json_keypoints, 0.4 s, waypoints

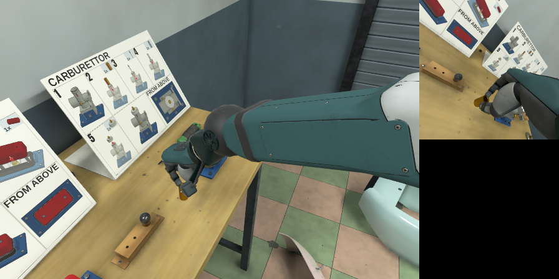R 477 220 105, 8 -5 -100, 84 54 4, 5, tips 15 33 124, 16 62 125, 7 44 71. Base. Camera 50 264 549, 77 -19 -60, -24 -97 -1
{"arm": {"points": [466.9, 226.1, 224.5, 466.3, 213.3, 104.5, 487.5, 226.9, 105.6], "thumb": [15.4, 32.7, 123.6], "index": [15.6, 62.5, 124.7], "middle": [6.6, 43.5, 71.1]}, "base": [0.0, 0.0, 0.000]}

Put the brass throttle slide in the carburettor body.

{"arm": {"points": [550.6, 186.0, 284.5, 550.2, 174.6, 164.6, 568.4, 182.8, 165.4], "thumb": [16.2, 41.1, 121.3], "index": [16.6, 54.5, 122.7], "middle": [6.6, 43.6, 67.0]}, "base": [1.2, 0.0, 0.000]}
